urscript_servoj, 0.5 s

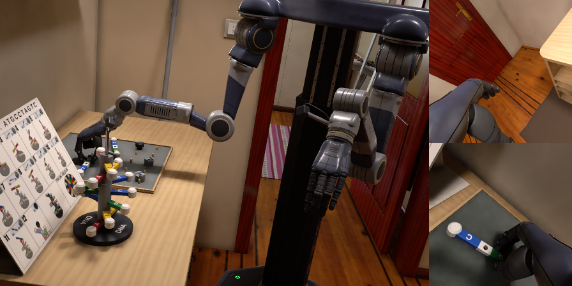R joints 43 19 26 76 -9 -56 1, 313 -636 774, 0 0 -100, 37 -93 0, 10, tips 15 35 124, 23 60 126, 6 60 125, -10 40 61, -21 39 55. L joints -9 18 -5 113 -7 -96 12, 472 125 951, 0 0 -100, -100 0 0, 96, tips 15 12 123, 21 -106 124, 4 -106 125, -13 -107 122, -28 -104 102. Torso joints 615. Base. Camera 1460 254 1417, -87 -35 -35, -41 90 12
servoj([0.7448, 0.3320, 0.4487, 1.3266, -0.1530, -0.9847, 0.0149]) # right
rq_move(228) # right
set_thumb([0.015, 0.035, 0.124]) # right
set_index([0.023, 0.060, 0.126]) # right
set_middle([0.006, 0.060, 0.125]) # right
set_ring([-0.010, 0.040, 0.061]) # right
set_little([-0.021, 0.039, 0.055]) # right
servoj([-0.1631, 0.3180, -0.0927, 1.9805, -0.1275, -1.6686, 0.2066]) # left
rq_move(0) # left
set_thumb([0.015, 0.012, 0.123]) # left
set_index([0.021, -0.106, 0.124]) # left
set_middle([0.004, -0.106, 0.125]) # left
set_ring([-0.013, -0.107, 0.122]) # left
set_little([-0.028, -0.104, 0.102]) # left
set_torso([0.615])
set_base([0.000, 0.000, 0.0000])

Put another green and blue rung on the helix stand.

servoj([0.7226, 0.3500, 0.4378, 1.4549, -0.1571, -1.1263, 0.0145]) # right
rq_move(255) # right
set_thumb([0.018, 0.060, 0.114]) # right
set_index([0.022, 0.047, 0.121]) # right
set_middle([0.005, 0.049, 0.119]) # right
set_ring([-0.010, 0.041, 0.057]) # right
set_little([-0.021, 0.041, 0.052]) # right
set_base([0.000, 0.000, 0.0002])
